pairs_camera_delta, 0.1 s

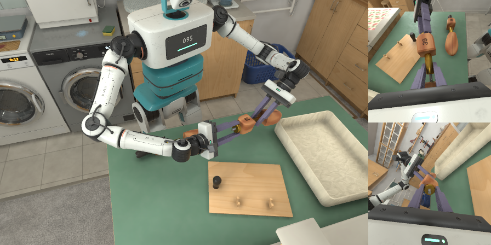R 199 24 931, 80 -27 53, 11 94 31, 37. L 294 -7 998, -58 77 26, -57 -61 55, 24. Base. Camera 1687, 0 -68 -74

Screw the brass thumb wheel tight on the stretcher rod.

R: position x=-1 y=-1 z=+1 rotation rx=+22.3 ry=-7.5 rz=+14.5 grip=-10 | L: position x=+0 y=-1 z=-1 rotation rx=-0.2 ry=-0.1 rz=+0.1 grip=-23 | base forward=+0 left=+0 turn_left=+0.0
